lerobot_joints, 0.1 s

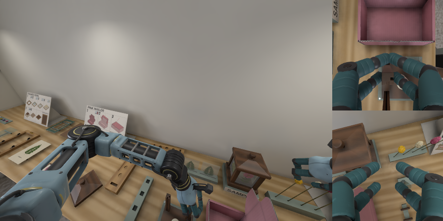R joints 62 73 -50 118 -113 89 -37, 506 -342 1140, 45 -11 -88, -24 -97 0, 23, tips 19 -19 131, 19 20 131, -19 20 131, -19 -20 131. L joints 79 39 -96 125 -103 59 -93, 345 -10 1004, 1 -44 -90, -100 -1 0, 0, tips 19 7 126, 19 -3 124, -19 -13 130, -19 14 130. Torso joints 797. Base. Head 21 30. Camera 138 31 1522, 81 31 -51, 35 -94 0
{"right_j1.pos": 62.1, "right_j2.pos": 73.2, "right_j3.pos": -49.6, "right_j4.pos": 118.3, "right_j5.pos": -113.5, "right_j6.pos": 89.1, "right_j7.pos": -37.1, "right_grip.pos": 21, "right_thumb_x.pos": 19.0, "right_thumb_y.pos": -19.5, "right_thumb_z.pos": 131.0, "right_index_x.pos": 18.6, "right_index_y.pos": 20.2, "right_index_z.pos": 130.9, "right_middle_x.pos": -18.6, "right_middle_y.pos": 20.0, "right_middle_z.pos": 130.8, "right_ring_x.pos": -18.6, "right_ring_y.pos": -19.7, "right_ring_z.pos": 130.9, "left_j1.pos": 79.0, "left_j2.pos": 39.2, "left_j3.pos": -95.7, "left_j4.pos": 124.7, "left_j5.pos": -103.0, "left_j6.pos": 58.6, "left_j7.pos": -93.3, "left_grip.pos": 0, "left_thumb_x.pos": 18.6, "left_thumb_y.pos": 6.6, "left_thumb_z.pos": 125.8, "left_index_x.pos": 18.6, "left_index_y.pos": -3.0, "left_index_z.pos": 124.1, "left_middle_x.pos": -18.6, "left_middle_y.pos": -13.5, "left_middle_z.pos": 129.8, "left_ring_x.pos": -18.6, "left_ring_y.pos": 13.6, "left_ring_z.pos": 130.1, "t1.pos": 796.8, "forward.pos": 0.0, "left.pos": 0.0, "turn_left.pos": 0.0, "pan.pos": 20.7, "tilt.pos": 30.2}

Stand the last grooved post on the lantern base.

{"right_j1.pos": 62.1, "right_j2.pos": 73.2, "right_j3.pos": -49.6, "right_j4.pos": 118.3, "right_j5.pos": -113.5, "right_j6.pos": 89.1, "right_j7.pos": -37.1, "right_grip.pos": 21, "right_thumb_x.pos": 19.0, "right_thumb_y.pos": -19.7, "right_thumb_z.pos": 131.1, "right_index_x.pos": 18.6, "right_index_y.pos": 19.7, "right_index_z.pos": 131.0, "right_middle_x.pos": -18.6, "right_middle_y.pos": 20.3, "right_middle_z.pos": 130.9, "right_ring_x.pos": -18.6, "right_ring_y.pos": -20.0, "right_ring_z.pos": 131.0, "left_j1.pos": 78.3, "left_j2.pos": 38.9, "left_j3.pos": -95.8, "left_j4.pos": 124.4, "left_j5.pos": -104.3, "left_j6.pos": 57.5, "left_j7.pos": -92.6, "left_grip.pos": 0, "left_thumb_x.pos": 18.6, "left_thumb_y.pos": 2.6, "left_thumb_z.pos": 123.8, "left_index_x.pos": 18.6, "left_index_y.pos": 4.0, "left_index_z.pos": 120.1, "left_middle_x.pos": -18.6, "left_middle_y.pos": 8.5, "left_middle_z.pos": 118.8, "left_ring_x.pos": -18.6, "left_ring_y.pos": -9.4, "left_ring_z.pos": 118.1, "t1.pos": 796.8, "forward.pos": -0.1, "left.pos": -0.1, "turn_left.pos": 0.0, "pan.pos": 20.7, "tilt.pos": 30.2}
